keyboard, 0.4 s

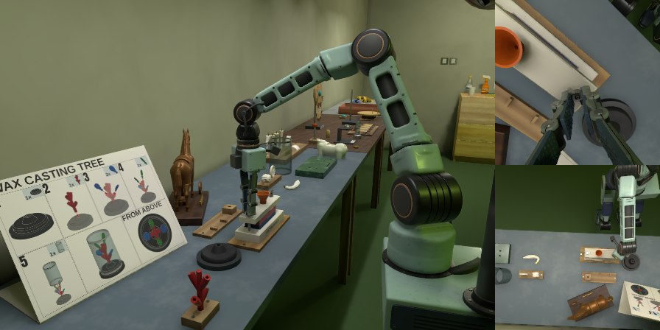R -1 440 1103, 0 100 0, 51 0 -86, 14. Base. Camera 554, 0 27 96, 100 1 0

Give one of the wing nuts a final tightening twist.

> z17
